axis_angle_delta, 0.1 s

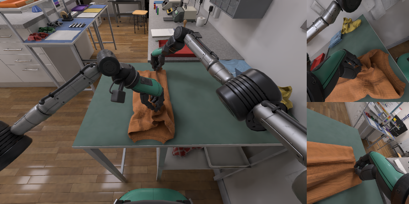R 690 -24 942, 2 2 -100, 60 80 3, 0, tips 16 48 121, 22 58 125, 3 55 124, -12 52 122, -28 54 109. L 406 1 967, 1 -4 -100, -18 98 -4, 0, tips 16 -46 121, 23 -57 125, 4 -53 123, -12 -51 122, -28 -52 109. Base. Head 0 44. Camera 121 0 1328, 65 0 -76, 0 -100 0

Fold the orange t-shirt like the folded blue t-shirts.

right position: 0.0 0.4 -0.4; thumb: 0.3 2.0 -1.0; index: -0.2 -1.6 -0.7; middle: 0.1 -0.5 -0.2; ring: 0.0 0.0 0.0; little: 0.0 0.0 0.0
left position: -0.1 1.1 -0.4; rotation: 0.06 0.08 0.99 0.5; thumb: 0.3 -2.1 -1.1; index: -0.2 1.7 -0.7; middle: 0.0 0.4 -0.2; ring: 0.0 0.0 0.0
base: 0.0 0.0 0.0
